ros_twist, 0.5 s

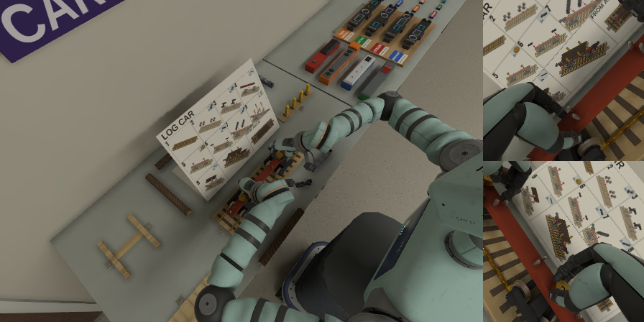R 490 -93 933, 7 2 -100, 96 26 7, 11, tips 12 29 103, 19 48 104, 5 57 105. L 493 72 916, 7 0 -100, -100 0 -7, 10, tips 14 -23 104, 13 -53 105, 5 -38 53. Base. Camera 269 314 1711, 35 -35 -87, -76 -65 -4

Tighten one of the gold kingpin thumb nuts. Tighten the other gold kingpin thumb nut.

right_twist: {linear: {x: 0.003, y: -0.003, z: 0.007}, angular: {x: 0.01, y: -0.03, z: 0.33}}
right_gripper: {position: 0.018}
right_thumb: {thumb_x: 0.002, thumb_y: -0.036, thumb_z: 0.013}
right_index: {index_x: 0.003, index_y: 0.015, index_z: 0.005}
right_middle: {middle_x: 0.000, middle_y: 0.034, middle_z: 0.011}
left_twist: {linear: {x: 0.000, y: 0.000, z: 0.000}, angular: {x: 0.00, y: 0.00, z: 0.00}}
left_gripper: {position: 0.000}
left_thumb: {thumb_x: 0.000, thumb_y: 0.000, thumb_z: 0.000}
left_index: {index_x: 0.000, index_y: 0.000, index_z: 0.000}
left_middle: {middle_x: 0.000, middle_y: 0.000, middle_z: 0.000}
cmd_vel: {linear: {x: 0.000, y: 0.000}, angular: {z: 0.000}}
